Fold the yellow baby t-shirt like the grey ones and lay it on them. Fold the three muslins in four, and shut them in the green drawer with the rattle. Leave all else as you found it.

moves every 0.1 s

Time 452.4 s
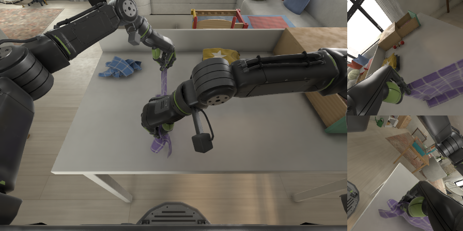C554 R495595307501599511400500505000t515542625i522552626m504549627r487547622l473549609e592545308 L495594377500600500402500479000t510447616i519464619m502441627r488453621l472451610e426550314 E500554

R518512499 L518511499
R517513499 L517512499e514503503
R517513499 L517513498
R517513499 L516513498
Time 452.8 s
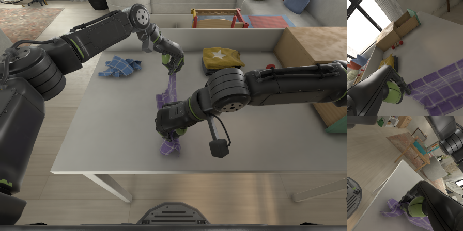C554 R502600307501599511400500505000t515542625i522552626m504549627r487547622l473549609e600549304 L503599376500600500402500479000t510447616i519464619m502441627r488453621l472451610e431551315 E500554

R516514499 L515514499
R514516499e513506490 L515516499
R514516499 L514516499
R514516499 L514516499
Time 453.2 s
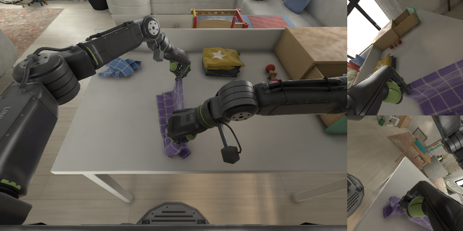C554 R509608307501599511400500505000t515542625i522552626m504549627r487547622l473549609e606552299 L509607377500600500402500479000t510447616i519464619m502441627r488453621l472451610e437555316 E500554

R514516499 L514516498
R514515499 L514514498
R515515499 L514514499
R515514499 L516514499
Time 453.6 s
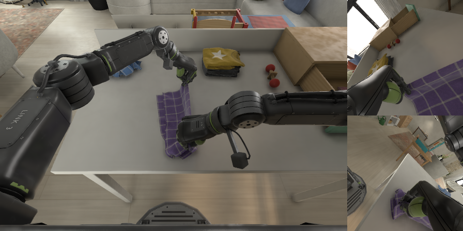C554 R515614307501599511400500505000t515542625i522552626m504549627r487547622l473549609e612556294 L515613377500600500402500479000t510447616i519464619m502441627r488453621l472451610e444559316 E500554

R516514499 L517514499
R517513500 L517512499
R518512500 L517510499
R518510499 L518510498501498500500
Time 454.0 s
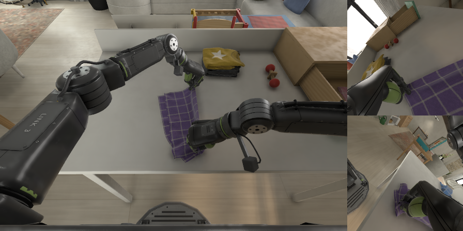C554 R522620307501599511400500505000t515542625i522552626m504549627r487547622l473549609e618558287 L522619377500600500402500479000t510447616i519464619m502441627r488453621l472451610e453562315 E500554

R518508499 L518508498501496500500
R515505499 L514505499501495500500
R511503499 L510502499500496500500
L505500499
